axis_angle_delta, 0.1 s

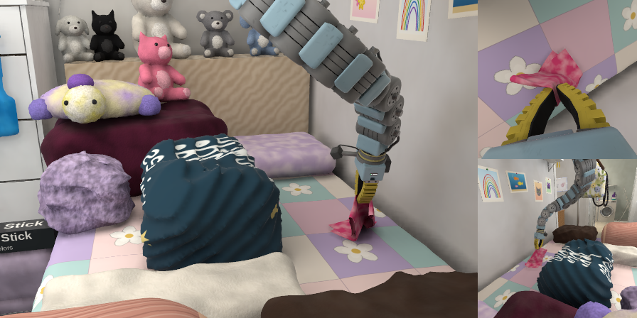R 414 96 115, 5 33 -94, 17 93 34, 0. Base. Camera -130 -946 578, 20 93 -30, 98 -21 -1

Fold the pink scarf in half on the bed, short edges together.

position: -0.4 -3.1 -2.4; rotation: 0.96 -0.28 -0.01 5.1
base: 0.0 0.0 0.0
